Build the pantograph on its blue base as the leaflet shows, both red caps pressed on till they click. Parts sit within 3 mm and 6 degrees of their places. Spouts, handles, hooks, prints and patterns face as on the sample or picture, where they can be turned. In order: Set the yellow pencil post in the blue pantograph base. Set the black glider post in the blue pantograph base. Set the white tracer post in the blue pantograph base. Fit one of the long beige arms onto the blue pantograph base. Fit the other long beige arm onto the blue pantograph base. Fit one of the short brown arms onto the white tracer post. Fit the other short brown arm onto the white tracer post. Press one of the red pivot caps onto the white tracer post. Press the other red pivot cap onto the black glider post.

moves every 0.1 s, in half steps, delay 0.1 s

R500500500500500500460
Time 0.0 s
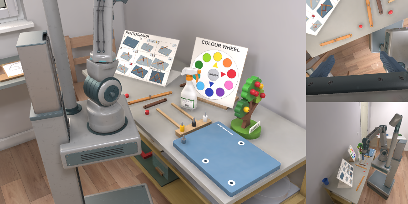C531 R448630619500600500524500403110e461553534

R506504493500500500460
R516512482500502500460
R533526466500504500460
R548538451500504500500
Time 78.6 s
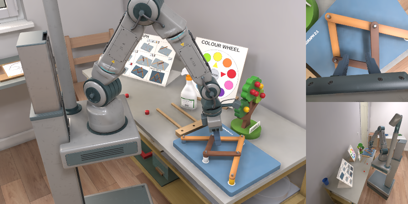C531 R557695494519598499492500400039e497564495

R444502607501502504500
R442504604501502504500
R442506604501502504500
R439506603501502504500
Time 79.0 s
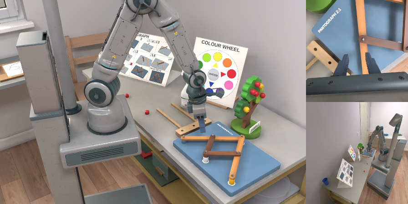C531 R546696515516599498490500400039e494561510

R437506602501502504500e483494558
R437506602500500506500e482496553
R435508600500500506500
R433508599501500504500
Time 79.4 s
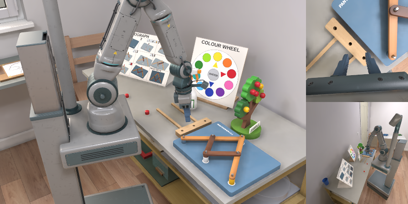C531 R533697536513599498489499401039e490559523

R430508598503500505500
R428508596503498505500
R426508595500498506500
R423510592500498506500
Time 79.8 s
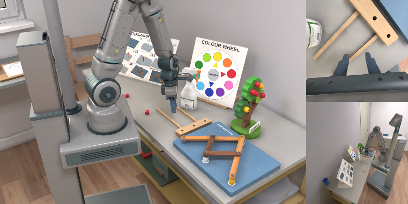C531 R519698556510599499489500401039e485559535

R423510592501498504500
R422510590503498505500
R420510589503496505500
R416512586500496506500
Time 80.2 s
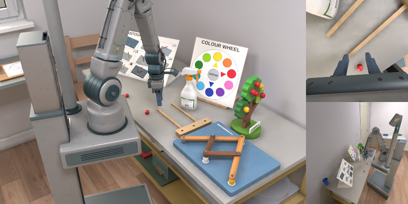C531 R503700575507600499491500400039e479561547

R416512586500496506500
R415512584501496504500
R416512582501494504500
R414512581501494504500e477520550
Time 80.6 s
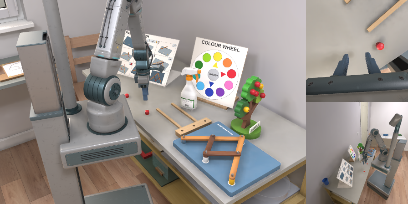C531 R486703592504600499494499400039e474564558

R416512580501496504500
R425512570501496502500
R437510559501496502500
R454510543
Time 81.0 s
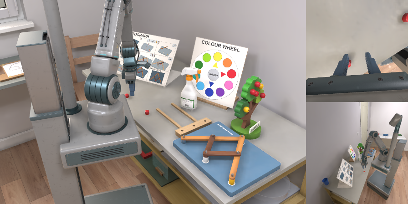C531 R470705608502600499497499400039e468568568

R471508529501498502500
R485506516
hold
hold
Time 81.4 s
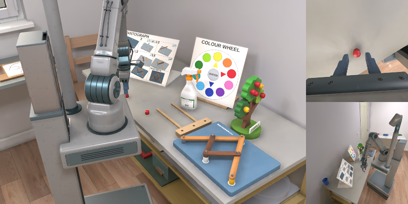C531 R462707615500600499499499400039e465571572

hold
R500500500
R500502500
R500510500
R500520500
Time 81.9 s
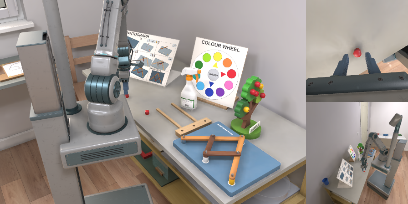C531 R462707615500600500499500400039e465571573

R500526500
R500526500
R501522498
R501516498
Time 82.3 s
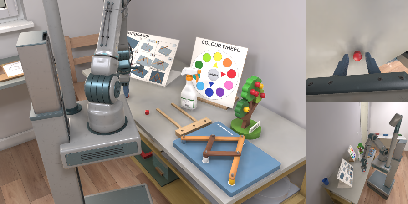C531 R462712615500600500499500400039e465574576

R500508500
hold
hold
R501500498500500500460
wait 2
R500500500
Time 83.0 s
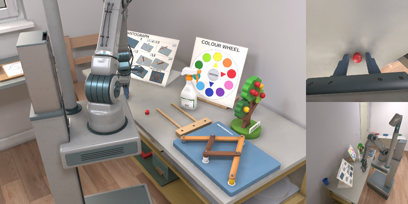C531 R462714615500600500499500400039e465575578

hold
hold
hold
hold
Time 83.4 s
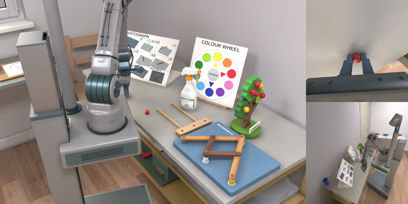C531 R462714615500600500499500400020e465575578

R501498498
R506490493
R515482484
R536478463
R557478442
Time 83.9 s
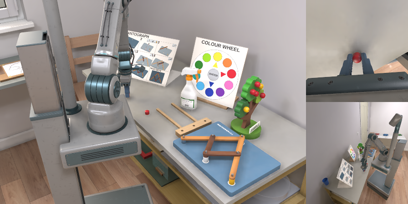C531 R464712613500600500499500400020e465574576

R573478428
R579480421
R580482417
R580482417
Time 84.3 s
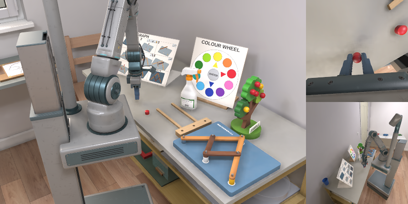C531 R479708598500600500499500400020e473568565

R580482417
R579482415
R576482412
R574484411
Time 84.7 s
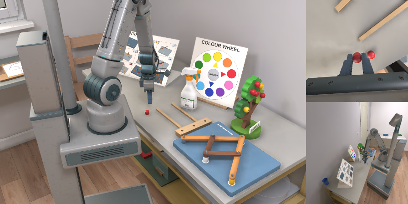C531 R495704581500600500499500400020e482564552

R571484408
R569484408
R565486405e522490425
R564486404
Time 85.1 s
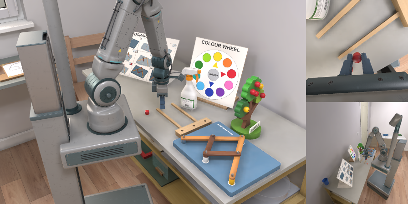C531 R510701562500600500499500400020e488561537

R562486402
R558486400
R557486398
R555486397
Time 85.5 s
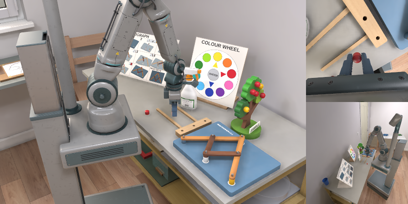C531 R522698542499600500499500400020e491560523

R552488394
R548488393
R546488393
R544488394
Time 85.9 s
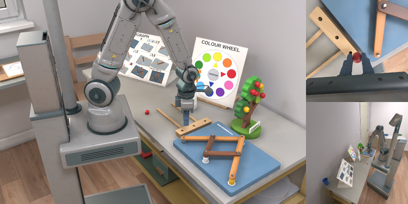C531 R532695521499600500499500400020e491560510

R542490393
R540492393
R539494395e506514443
R537494401
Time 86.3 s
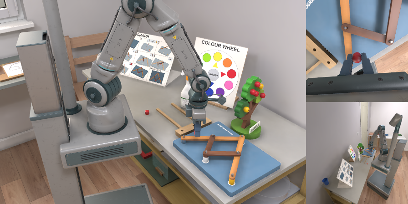C531 R541693499499600500499500400020e492561499

R532496413
R527500431
R518502453
R513502470
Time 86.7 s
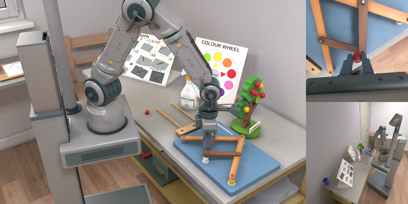C531 R547693482499600500499500400020e494564490

R506502487
hold
R500500500
hold
hold
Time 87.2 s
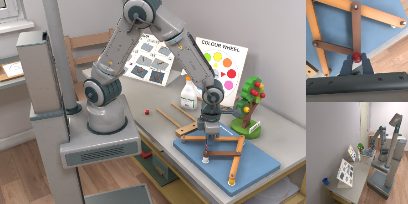C531 R548693480499600500499500400020e495565488

R498502499
R496504501
R492508500
R491508502
R494506500
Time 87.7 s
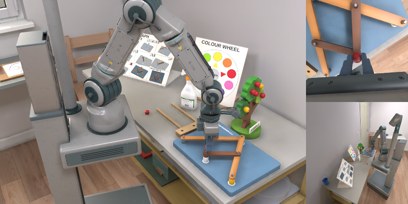C531 R547694480499600500499500400020e495565488

R496506501
R496508501
R498510501
R498510499
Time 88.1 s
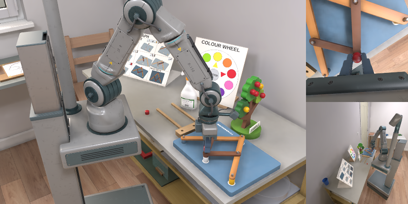C531 R546696480500600500499500400020e495566488

R500510500
R500510500
R500510500
R500510500
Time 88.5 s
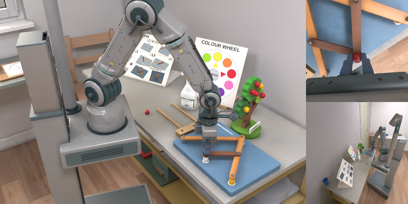C531 R546698480499600500499500400020e496567487

R500512500
R500514500
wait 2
R500506500
R500502500500500500519
